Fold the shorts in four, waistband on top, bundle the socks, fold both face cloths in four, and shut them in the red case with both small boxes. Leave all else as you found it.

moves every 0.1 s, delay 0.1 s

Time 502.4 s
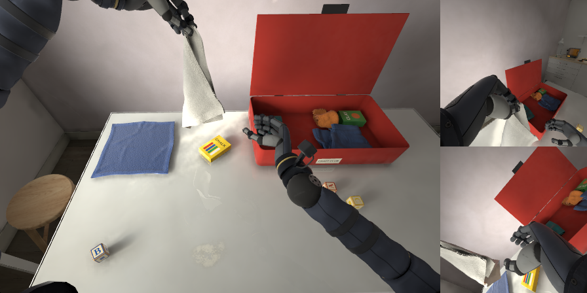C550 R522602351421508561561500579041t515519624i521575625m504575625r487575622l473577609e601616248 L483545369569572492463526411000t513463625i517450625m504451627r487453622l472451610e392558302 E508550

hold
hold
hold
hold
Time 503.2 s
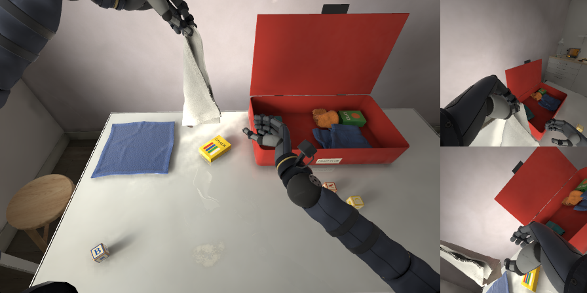C550 R522602351421508561561500579041t515519624i521575625m504575625r487575622l473577609e601616248 L483545369569572492463526411000t513463625i517450625m504451627r487453622l472451610e392558302 E508550

hold
hold
hold
hold
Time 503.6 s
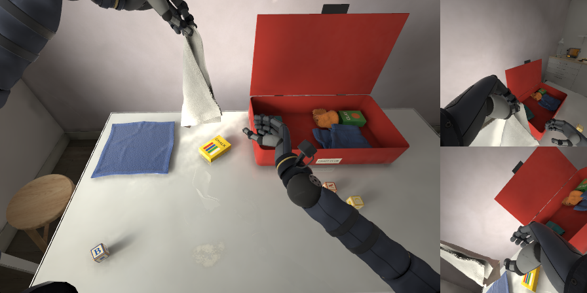C550 R522602351421508561561500579041t515519624i521575625m504575625r487575622l473577609e601616248 L483545369569572492463526411000t513463625i517450625m504451627r487453622l472451610e392558302 E508550

hold
hold
hold
hold
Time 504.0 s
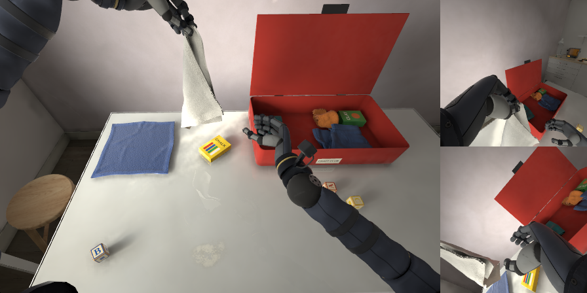C550 R522602351421508561561500579041t515519624i521575625m504575625r487575622l473577609e601616248 L483545369569572492463526411000t513463625i517450625m504451627r487453622l472451610e392558302 E508550

hold
hold
hold
hold
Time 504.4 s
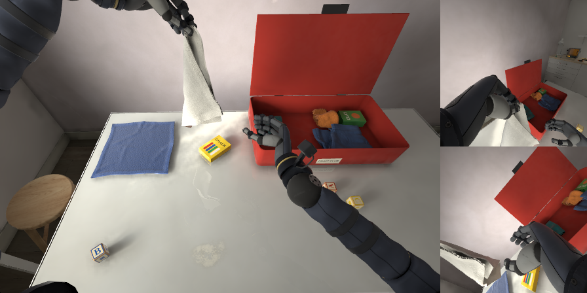C550 R522602351421508561561500579041t515519624i521575625m504575625r487575622l473577609e601616248 L483545369569572492463526411000t513463625i517450625m504451627r487453622l472451610e392558302 E508550

hold
hold
hold
hold
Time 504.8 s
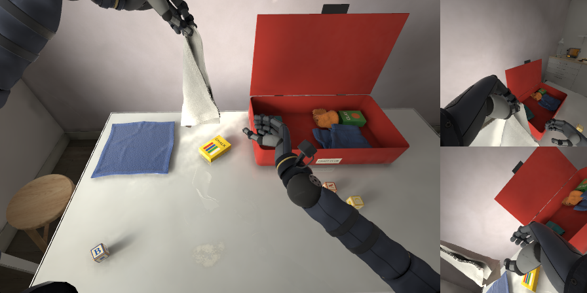C550 R522602351421508561561500579041t515519624i521575625m504575625r487575622l473577609e601616248 L483545369569572492463526411000t513463625i517450625m504451627r487453622l472451610e392558302 E508550

hold
hold
hold
hold
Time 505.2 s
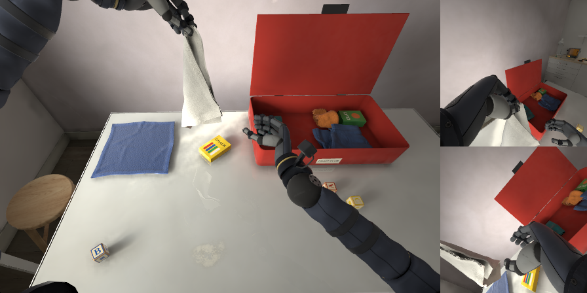C550 R522602351421508561561500579041t515519624i521575625m504575625r487575622l473577609e601616248 L483545369569572492463526411000t513463625i517450625m504451627r487453622l472451610e392558302 E508550

hold
hold
hold
R499500501500499500500t500504500i500497500m500496500r500495500l500496500
R497499502499498500500t500505500i500496500m500495500l500495500
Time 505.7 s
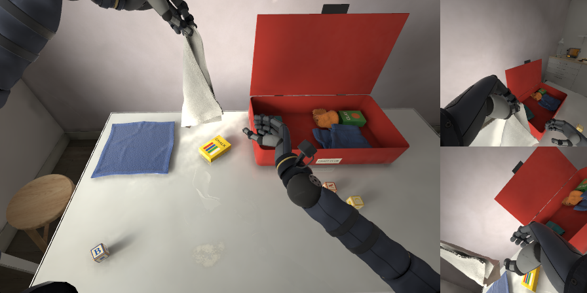C550 R522602351421508561561500579041t515519624i521575625m504575625r487575622l473577609e601616248 L483545369569572492463526411000t513463625i517450625m504451627r487453622l472451610e392558302 E508550

R496499503498496499500i500496500m500495500l500495500
R494499504498495498500t500501500i500499500m500499500
R493499506498494498500t501508499i500496500m500498500
R492498507497493498500t500502500i500499500m500499500
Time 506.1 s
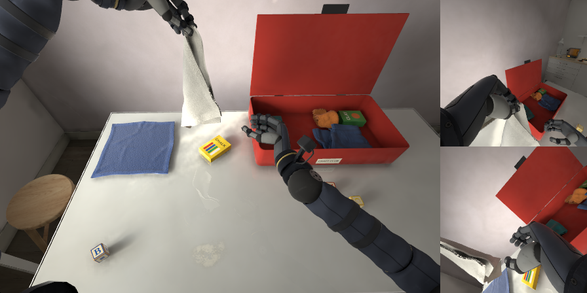C550 R521602352418510556557501582032t515523624i521571625m504570625r487570622l473572609e603614251 L483545369569572492463526411000t513463625i517450625m504451627r487453622l472451610e392558302 E508550

R490498508496491498500t501509498i500495499m500496499
R489497509496490498500t500497501i500501500m500500501
R488497510496490498500m500501500
R488497510496490497500i500502501
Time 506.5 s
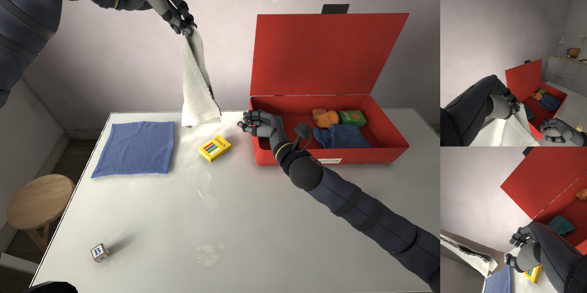C550 R516601355412515545546504589023t516529623i521567625m504568625r487570622l473572609e606607260 L483545369569572493463526411000t513463625i517450625m504451627r487453622l472451610e392558302 E508550

R489498509497490497500
R491498508497492498500
R493498506497493499500
R494498505498494499500
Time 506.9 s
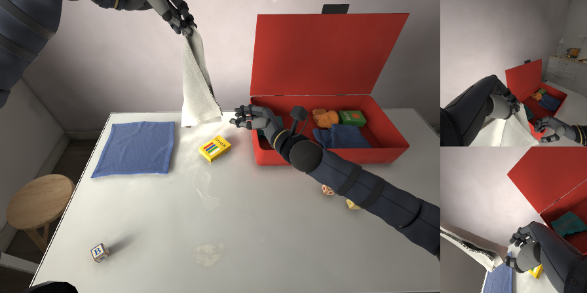C550 R512601358408519533535506593030t515525625i521569626m504570625r487570622l473572609e608597269 L483545369569572493463526411000t513463625i517450625m504451627r487453622l472451610e392558302 E508550

R496499504499496498500
R497499503499497499500
hold
hold
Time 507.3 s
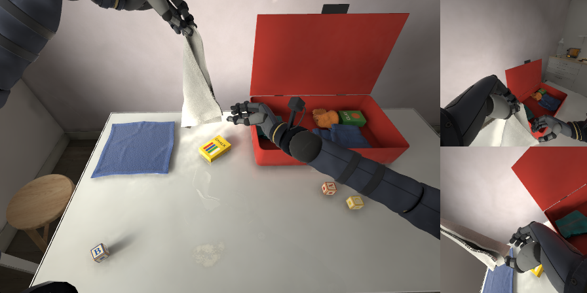C550 R509600360406522525528509596030t515525625i521569626m504570625r487570622l473572609e609591273 L483545369569572492463526411000t513463625i517450625m504451627r487453622l472451610e392558302 E508550

hold
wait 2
R496501499500500499500
R492502498
R489503498
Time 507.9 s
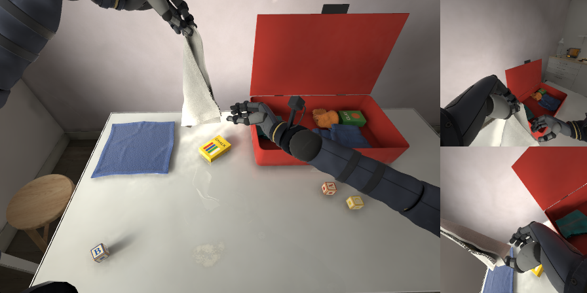C550 R509600360406522525527509596030t515525625i521569626m504570625r487570622l473572609e608591274 L483545369569572492463526411000t513463625i517450625m504451627r487453622l472451610e392558302 E508550

R488502499e493503505
R489502500
R489502501
R489503502
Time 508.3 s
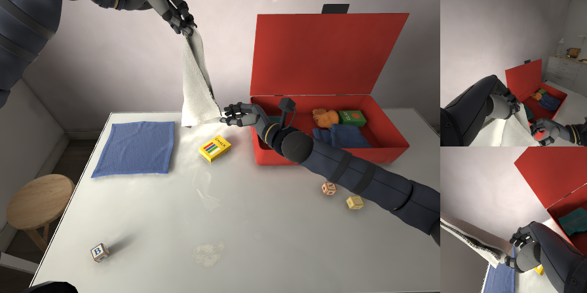C550 R504601360406523525527508596030t515525625i521569626m504570625r487570622l473572609e605593275 L483545369569572492463526411000t513463625i517450625m504451627r487453622l472451610e392558302 E508550

R489502503
R491502503
R493502503
R494501502
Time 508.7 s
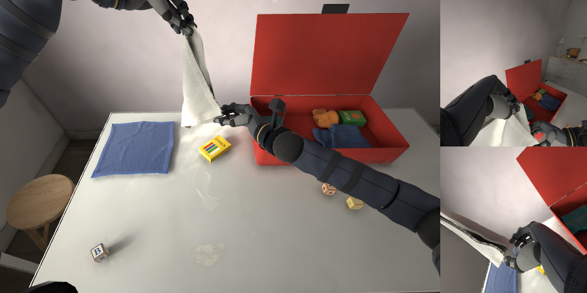C550 R500602361406523525527509596030t515525625i521569626m504570625r487570622l473572609e601595277 L483545369569572492463526411000t513463625i517450625m504451627r487453622l472451610e392558302 E508550

R496500502
R498500501
hold
hold
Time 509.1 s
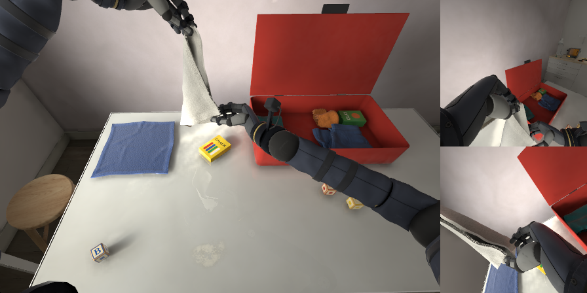C550 R498603362406523525527509596030t515525625i521569626m504570625r487570622l473572609e600595278 L483545369569572492463526411000t513463625i517450625m504451627r487453622l472451610e392558302 E508550

hold
hold
hold
hold
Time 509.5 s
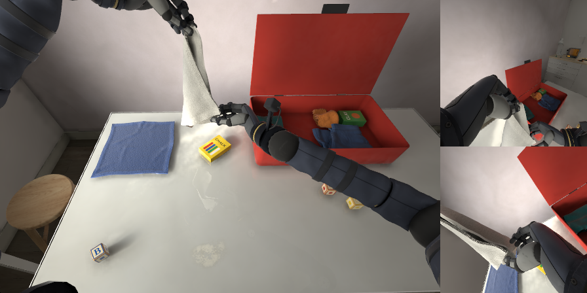C550 R498603362406523525527509596030t515525625i521569626m504570625r487570622l473572609e600595278 L483545369569572492463526411000t513463625i517450625m504451627r487453622l472451610e392558302 E508550

R499499500
R497499499t500503500i500497500m500497500r500496500l500497500
R496499499t500506499i500496499m500499500r500494500l500494500
R496499498t500504500i500496500m500498500r500496500l500497500
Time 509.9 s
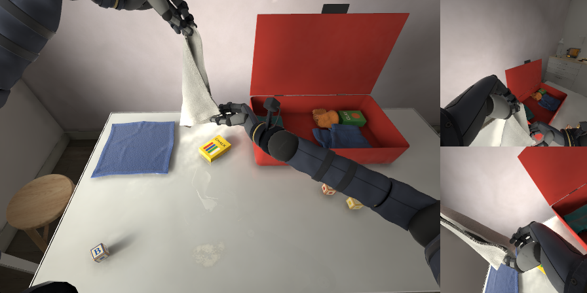C550 R497603362406523525527509596029t515525625i521569626m504569625r487570622l473571609e599595278 L483545369569572492463526411000t513463625i517450625m504451627r487453622l472451610e392558302 E508550

R498499498t500503500i500496500m500496500r500497500l500497500
R499500498t500505499i500497500m500498500r500497500l500497500
Rt500501500m500498500r500499500l500498500
Rt500504499i500497499r500495500l500495500
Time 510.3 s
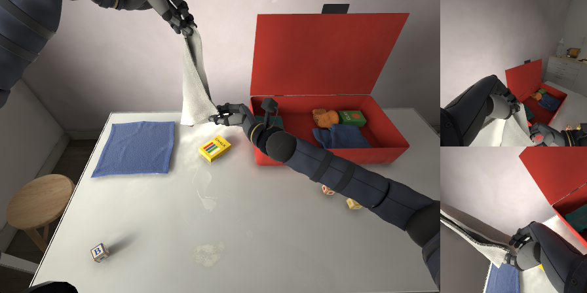C550 R496602361406523525527509596019t515530624i521564625m504565625r487564622l473566609e599596279 L483545369569572492463526411000t513463625i517450625m504451627r487453622l472451610e392558302 E508550

Rt501509497i500494498m500497499
Rt500502500i500498500m500496500r500498500l500498500
R500499499t500498501i500502501m500501500r500499499l500499500
Rt500504499i500499500m500499500r500499500l500499500
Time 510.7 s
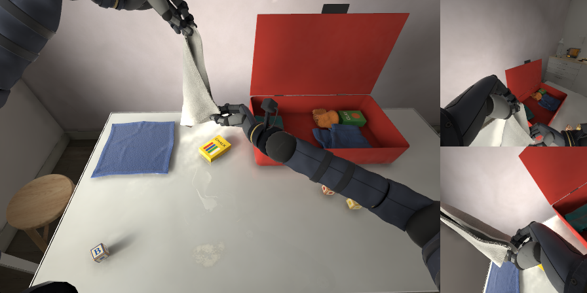C550 R496602361406523525527509596009t516537622i521559624m504563625r487560622l473562609e598596278 L483545369569572492463526411000t513463625i517450625m504451627r487453622l472451610e392558302 E508550

R500500499t501516495i500492498m500496499r500498500l500498500
Rt502519493i499490496m500494498
Rt499494502i500503501m500501501
Rt500501500i500498500m500500501r500498500l500498500
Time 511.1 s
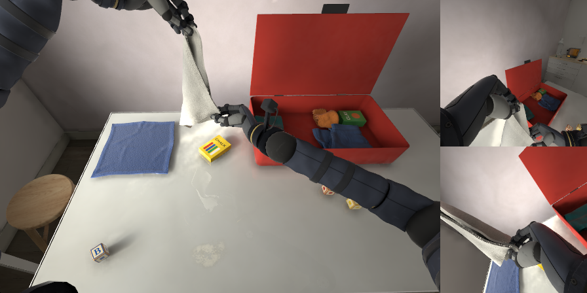C550 R496602361406523525527509596002t516542621i521558624m504559624r487558622l473560609e599596278 L483545369569572492463526411000t513463625i517450625m504451627r487453622l472451610e392558302 E508550

Rt501508497i500493498m500499500
Rt502516494i500490497m500495498
Rt502515494i499490497r500498500l500499500
Rl500499500
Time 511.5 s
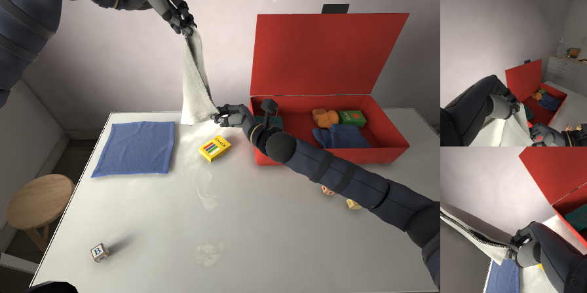C550 R496602361406523525527509596001t516542622i521558624m504558624r487557622l473558609e599596278 L483545369569572492463526411000t513463625i517450625m504451627r487453622l472451610e392558302 E508550

Rt502514494i499489496m500498499l500498500
Rt502515494m500497500r500499500
hold
Ri499488496r500499500l500499500
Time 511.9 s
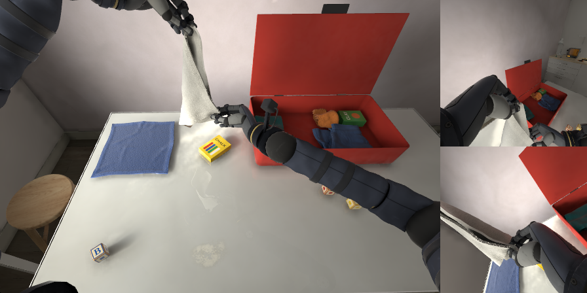C550 R496602361406523525527509596000t516543622i521558625m504556623r487555622l473557609e599596278 L483545369569572492463526411000t513463625i517450625m504451627r487453622l472451610e392558302 E508550

Rt502516493m501497499r500498500l500499500
hold
Ri500487495l500499500
hold
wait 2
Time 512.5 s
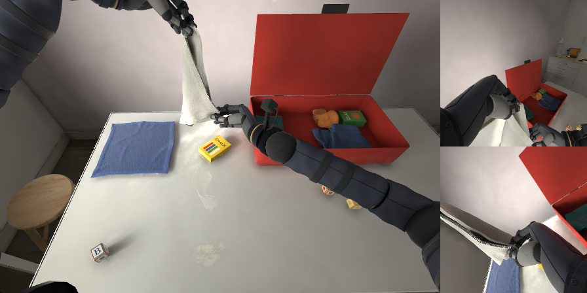C550 R496602361406523525527509596000t516543622i521558625m505555624r487553622l473555609e599596278 L483545369569572492463526411000t513463625i517450625m504451627r487453622l472451610e392558302 E508550

hold
hold
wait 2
R503499499500500499500 L500500499
R505498498500499498500 L499500498500500501500
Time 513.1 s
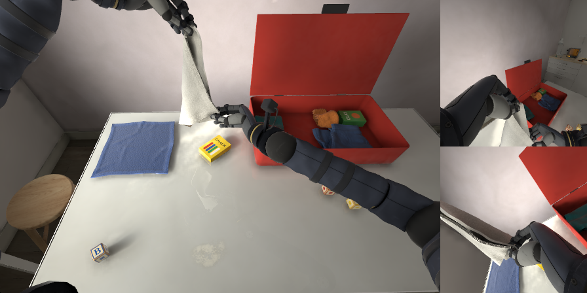C550 R496602361406523525527509596000t516543622i521558625m505555624r487553622l473555609e599596278 L483545369569572492463526411000t513463625i517450625m504451627r487453622l472451610e392558302 E508550

R508497496500499496500 L498501497
R510497495500498495500 L498501495500500502500
R513496494500498494500 L497503494499499503500
R516495493500497492500e519474501 L497504494499499504500
